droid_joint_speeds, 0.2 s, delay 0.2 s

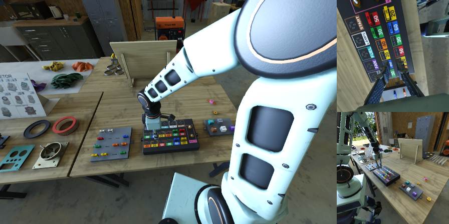R joints -25 20 34 123 -17 41 -44, 259 314 106, 1 0 -100, -92 -40 0, 22. Torso joints 375. Base. Camera -7 159 657, 61 20 -77, 31 -95 0

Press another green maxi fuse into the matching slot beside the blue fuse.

[-0.58, 0.24, -0.02, -0.30, -0.14, 0.11, 0.60, 0.84, 0.000, 0.000, 0.000, 0.00]
